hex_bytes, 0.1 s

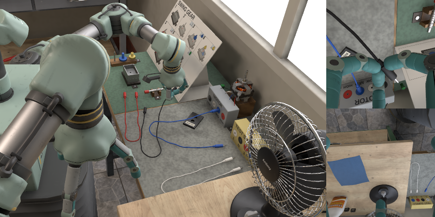R -96 484 369, -1 100 0, 24 0 97, 142, tips 0 -82 147, 71 41 147, -71 41 147. L 86 773 999, 9 96 27, -70 -13 70, 4, tips 0 14 131, 5 -6 131, -6 -7 130. Camera 881, 4 65 76, 100 -7 0

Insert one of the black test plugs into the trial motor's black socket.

8008008008008008000008008008008008008008008008007597BF8467CF7B297BECC8007E37E77DA8107CF8218117D5
